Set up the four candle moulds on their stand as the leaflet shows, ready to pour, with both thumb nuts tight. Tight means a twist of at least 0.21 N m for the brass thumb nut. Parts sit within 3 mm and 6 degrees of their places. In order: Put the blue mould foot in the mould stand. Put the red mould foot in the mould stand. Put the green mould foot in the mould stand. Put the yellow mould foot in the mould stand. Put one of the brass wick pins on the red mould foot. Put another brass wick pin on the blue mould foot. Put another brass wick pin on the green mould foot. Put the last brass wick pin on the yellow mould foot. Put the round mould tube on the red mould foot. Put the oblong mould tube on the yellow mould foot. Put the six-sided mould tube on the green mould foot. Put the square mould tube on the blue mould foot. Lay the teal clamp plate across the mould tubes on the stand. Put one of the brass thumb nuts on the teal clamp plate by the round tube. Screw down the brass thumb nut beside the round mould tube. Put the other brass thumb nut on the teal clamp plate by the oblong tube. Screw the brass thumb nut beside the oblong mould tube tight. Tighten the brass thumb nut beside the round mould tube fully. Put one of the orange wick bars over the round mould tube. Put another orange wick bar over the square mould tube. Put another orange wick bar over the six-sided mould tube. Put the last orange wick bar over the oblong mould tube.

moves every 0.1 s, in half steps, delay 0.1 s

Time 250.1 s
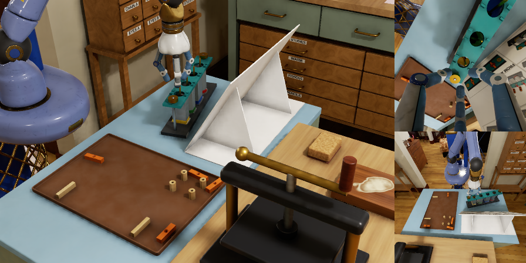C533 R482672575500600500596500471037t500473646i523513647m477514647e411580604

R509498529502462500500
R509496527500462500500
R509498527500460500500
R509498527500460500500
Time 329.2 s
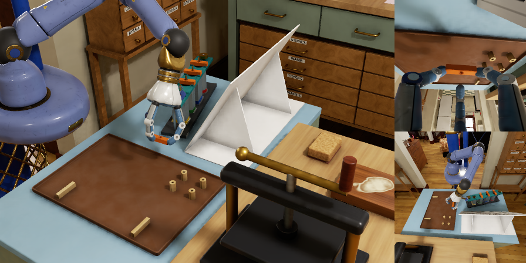C533 R470686530477587457555475421049t500463646i531522646m481512643e434611618

R521442585500490502500t500506499i497489499m494503502e463476548
R525452591500490502500t500506499i497491499m495503502e463484548
R524456595500490502500i495491498m497501501e463486544
R524458595502490502500t500508498i493491497m500499500e466490539
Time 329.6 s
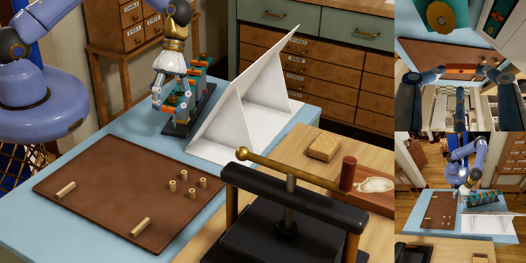C533 R475675546480587455561475425055t500462647i533520647m475515645e427608626

R525456593502490500500t500509498i491490497m502499499
R525458593502490500500i490489497m503498499
R523464589500490502500t500510498m503499499
R519492566500492502500
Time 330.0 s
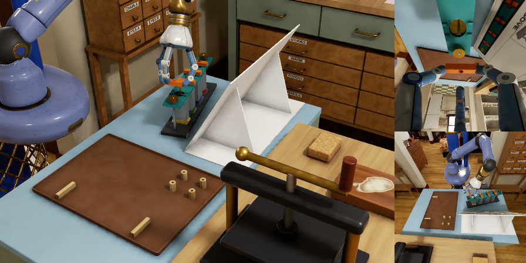C533 R480665568483587453567475430053t500462647i533520647m477513644e418605634

R512524541t500509498i491489497m501500500
R506536519t500508498i492489497m499501500
R501530506t500507498i494490498m498501501e503518510
R500516500m497501501
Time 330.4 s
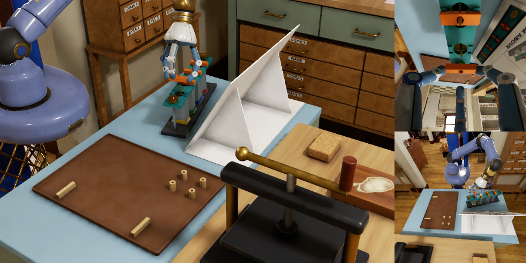C533 R482671574484587453568476431053t500462647i533520647m477514644e418608637

Rm499501501
R500500500500498500500t500509498i492489497m501499499
Rt500510498i490488497m503498499
hold
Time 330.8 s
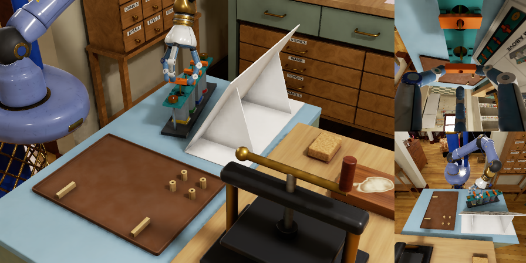C533 R482672574484587453569476432053t500462647i533520647m477513644e418608637

Ri490488496
Ri491488497
Rt500509498i492489497m499501500
Rt500508498i493490497m498502500
Rt500507499i494491498m497502501
Ri494490498
R502502500502500498500t500510498i491489497m501499500
R504506502502498498500
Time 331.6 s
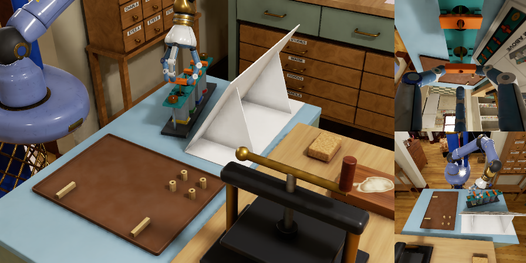C533 R482672574484587453569476432054t500462647i533520647m476514645e418608637

R504508504504498498500
R503508506t500509498i492489497
R502508504t500508498i493490498m499501500
R500510502t500507498i494491498m498501500
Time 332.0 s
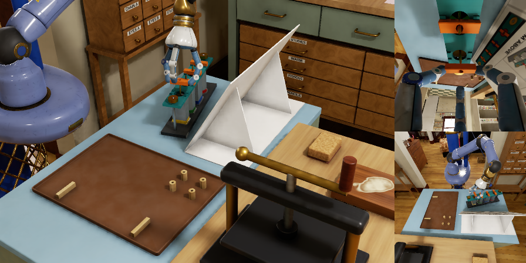C533 R483673575485588455569477432053t500462647i533520647m477513644e419608637

R500510500m497502501
R500510498500498500500
R498510496t500509498i491489497m502499500
R496510498t500511497i489487496m505497498
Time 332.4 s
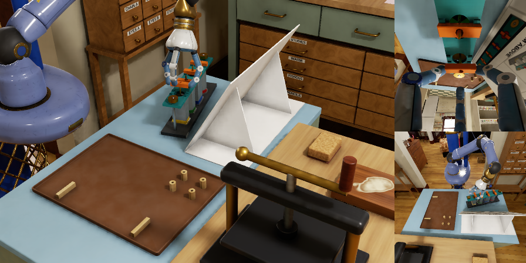C533 R483676575486588455570477432055t500462647i533520647m475515645e419609637

R496510498i488487496
R496510498i489488496
R496508496t500510498i490488496m499500500
R496508498t500509498i491489497m498501501
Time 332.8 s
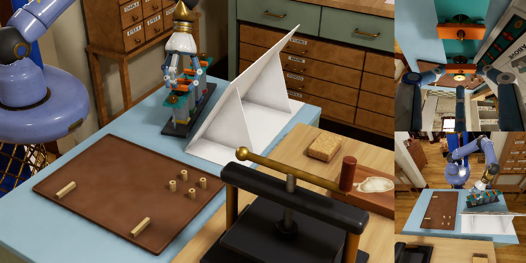C533 R482678574486588455570477432051t500462646i533520647m479512643e419609638

R498510498t500508498i492489497m497502501
R500510500
R500510500
R500510500t500510498i491488497m501499500
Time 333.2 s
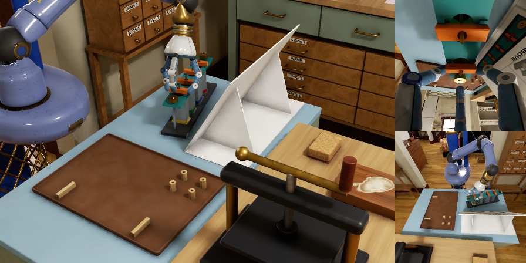C533 R482680574486588455570477432053t500462646i533520647m477513644e419610638

Ri490487496m503498499
Rt500511497i489487496
Ri490487496
Rt500510498i491488497m499500500
Rt500507499i493492498
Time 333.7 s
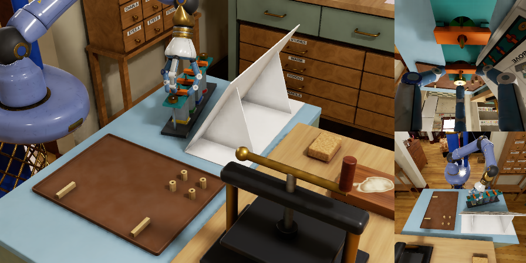C533 R482681574486588455570477432051t500462646i533520646m479512643e419610638

Rt500502499i498497499m499500500
Rt500499500i501500500
Rt500499500i501500500m499501500
Rt500498500i502500500
Rt500498500i502501500m498502500
Rt500494500i505502500m493504501
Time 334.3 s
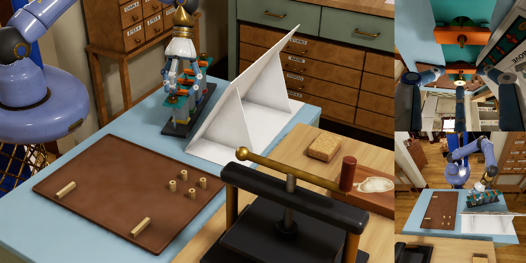C533 R482681574486588455570477432055t500460646i534522646m478513643e419610638

Rt500493500i507503500m486508502
Rt500496500i505501500m486508503
Ri502500500m490506502
R500498500m494503501
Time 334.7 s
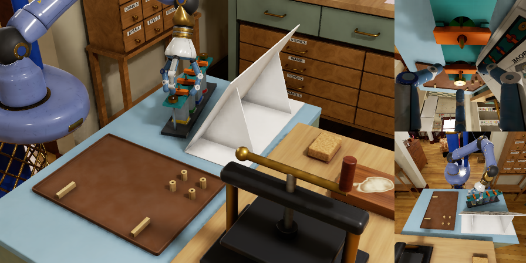C533 R482681574486588455570477432073t500454646i540524647m464520646e419610638

R500484500
R498466500m498501500
R494440499e488478495
R486422501m501500500e480468496
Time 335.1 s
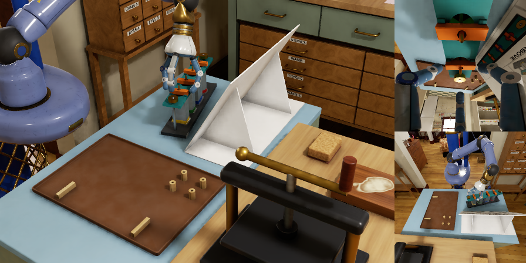C533 R482676574486588455570477432076t500454646i540524647m461522646e418607637

R461424504t500504500i495497500m505497500e459458506
R433436505t500501500i499499500m501500500e440454516
R417448508e428456521
R417456510m498501500e426460518
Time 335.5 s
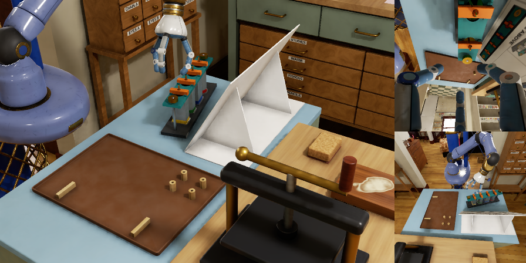C533 R472661575487588455570476433072t500456646i538522647m463522646e405598640

R425464508500502502500e434468515
R437470506
R455478503
R472486503
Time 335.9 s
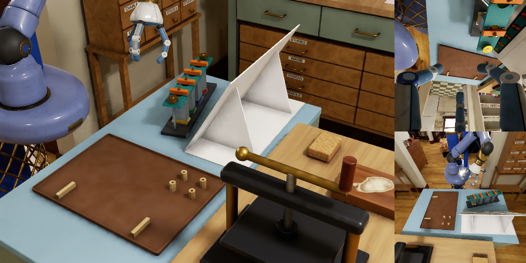C533 R457654577487588455570476432074t500455646i539522646m461522646e393592642

R486494503
hold
hold
hold
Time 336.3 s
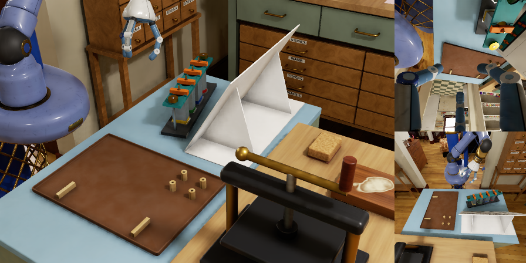C533 R455653577486588455570477432074t500455646i539522646m461522646e391591643

hold
hold
hold
hold
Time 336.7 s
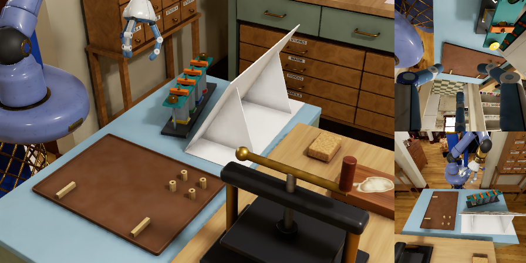C533 R455653577486588455570477432074t500455646i539522646m461522646e392591643

hold
hold
hold
hold
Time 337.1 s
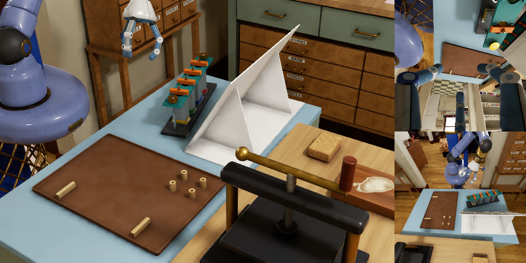C533 R455653577486588455569477432074t500455646i539522646m461522646e392591643

done
